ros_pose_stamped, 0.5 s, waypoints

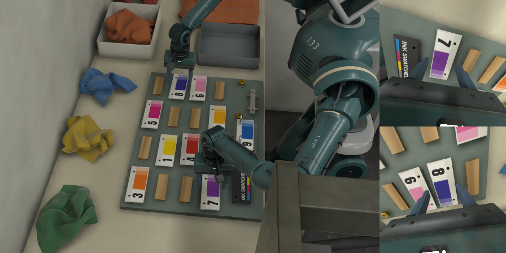R 510 -208 66, 0 0 -100, 100 -10 0, 65. L 387 272 66, 0 0 -100, 100 -3 0, 66. Base. Camera 439 1241 1334, 1 -69 -72, -100 -4 2
right_pose: {position: {x: 0.5099, y: -0.2076, z: 0.0661}, orientation: {x: -0.740, y: -0.672, z: 0.001, w: 0.002}}
right_gripper: {position: 0.0650}
left_pose: {position: {x: 0.3874, y: 0.2716, z: 0.0659}, orientation: {x: -0.716, y: -0.698, z: -0.001, w: 0.000}}
left_gripper: {position: 0.0660}
base: {forward: 0.0000, left: 0.0000, turn_left: 0.000}

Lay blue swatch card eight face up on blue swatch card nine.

right_pose: {position: {x: 0.5159, y: -0.2105, z: 0.0365}, orientation: {x: -0.741, y: -0.672, z: 0.000, w: 0.001}}
left_pose: {position: {x: 0.3874, y: 0.2717, z: 0.0659}, orientation: {x: -0.716, y: -0.698, z: -0.001, w: 0.000}}
base: {forward: -0.0002, left: 0.0000, turn_left: 0.000}
